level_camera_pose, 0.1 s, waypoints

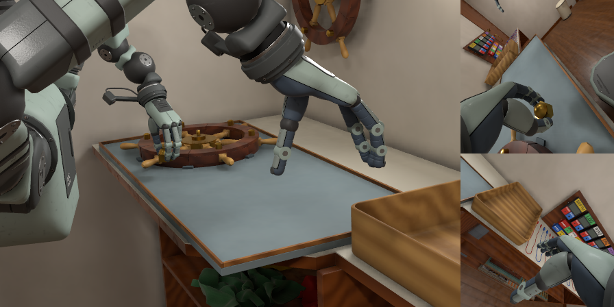R 85 198 658, 0 100 1, 98 0 20, 81, tips 13 -10 103, 18 89 104, 3 90 105, -11 90 102. L -165 373 1366, 0 100 0, -61 0 79, 27, tips 13 -19 104, 20 -58 106, 5 -58 105, -9 -35 49. Base. Camera 438, -2 27 96, 100 7 0
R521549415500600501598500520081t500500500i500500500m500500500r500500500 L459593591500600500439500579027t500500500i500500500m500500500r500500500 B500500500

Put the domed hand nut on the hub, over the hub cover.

R521549414 L461591599500600500419500558012t501485497i499509498m500507498r500500499
